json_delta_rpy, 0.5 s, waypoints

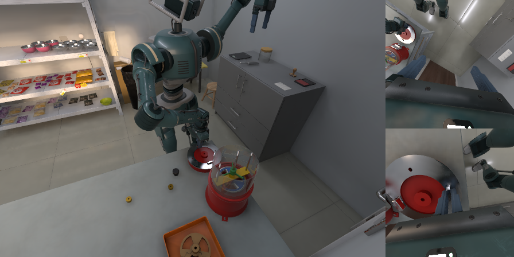R 317 -127 47, 0 0 -100, -93 38 0, 9. L 317 269 577, 0 0 -100, 0 100 0, 110. Base. Camera 763 -653 775, -52 54 -66, 72 70 1

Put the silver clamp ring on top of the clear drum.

{"right": {"position": {"x": 15.0, "y": -6.2, "z": 181.8}, "grip": 0.00}}
